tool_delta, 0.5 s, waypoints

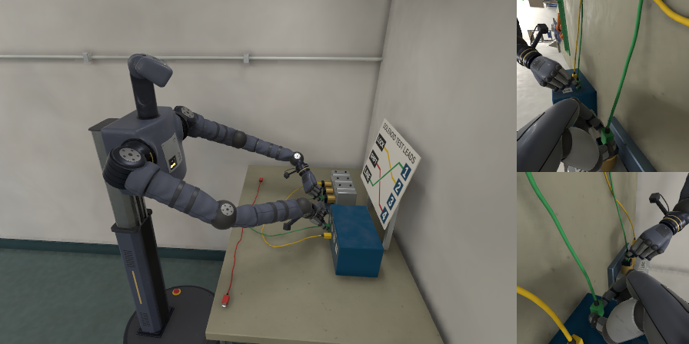R 278 798 1049, 72 69 -1, -9 11 99, 4, tips 22 35 123, 15 62 125, 7 45 63, -10 43 56, -22 42 51. L 298 800 1272, 76 64 -13, 26 -11 96, 3, tips 20 -36 123, 15 -63 125, 7 -45 63, -10 -43 56, -22 -42 51. Base. Camera 856, 0 46 89, 100 0 0

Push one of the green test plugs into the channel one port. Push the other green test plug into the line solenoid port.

R501501500501499501506t500496500i500504500m500500500r500499500l500499500 L502499501499499499506t500504500i500495500m500500500r499500500l500500500 B501500499
